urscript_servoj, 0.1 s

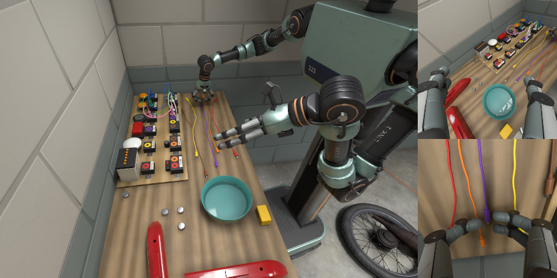R joints -12 58 93 52 -78 15, 386 -544 36, 4 -10 -99, 98 -20 6, 16, tips 0 -17 130, 12 16 130, -12 16 130. L joints 22 4 136 40 -109 60, 499 115 365, 56 -56 -61, -79 -57 -22, 126, tips 0 75 145, 12 -74 147, -12 -74 147. Torso joints 783. Base. Camera 705 480 710, -25 -69 -67, -95 32 2
servoj([-0.2028, 1.0129, 1.6280, 0.9007, -1.3591, 0.2693]) # right
rq_move(222) # right
set_thumb([0.000, -0.017, 0.130]) # right
set_index([0.012, 0.016, 0.130]) # right
set_middle([-0.012, 0.016, 0.130]) # right
servoj([0.3864, 0.0766, 2.3722, 0.7056, -1.8988, 1.0538]) # left
rq_move(0) # left
set_thumb([0.000, 0.075, 0.145]) # left
set_index([0.012, -0.074, 0.147]) # left
set_middle([-0.012, -0.074, 0.147]) # left
set_torso([0.783])
set_base([0.000, 0.000, 0.0000])

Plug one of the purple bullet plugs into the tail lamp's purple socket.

servoj([-0.1884, 0.9767, 1.6166, 0.8571, -1.3637, 0.2557]) # right
rq_move(223) # right
set_thumb([0.000, -0.017, 0.129]) # right
set_index([0.012, 0.016, 0.131]) # right
set_middle([-0.012, 0.017, 0.130]) # right
servoj([0.3854, 0.0764, 2.3742, 0.7058, -1.8992, 1.0540]) # left
set_base([0.000, 0.000, -0.0001])
